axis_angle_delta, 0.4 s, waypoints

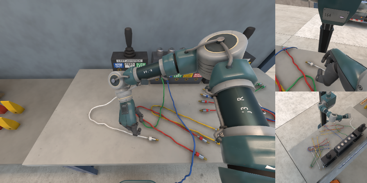R 341 -17 73, -7 -47 -88, -98 18 -2, 12, tips 17 28 106, 17 66 108, 6 43 74, -10 40 66, -22 39 60. Base. Head 0 47. Camera 134 -2 521, 68 0 -73, 0 -100 0

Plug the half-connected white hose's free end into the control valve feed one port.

position: -2.0 -1.1 -2.3; rotation: 0.24 0.30 -0.92 2.3; gripper: 1.3; thumb: 0.0 0.0 0.0; index: 0.0 0.0 0.0; middle: 0.0 0.1 0.0; ring: 0.0 0.0 -0.1; little: 0.0 0.0 0.0
base: 0.0 0.0 0.0
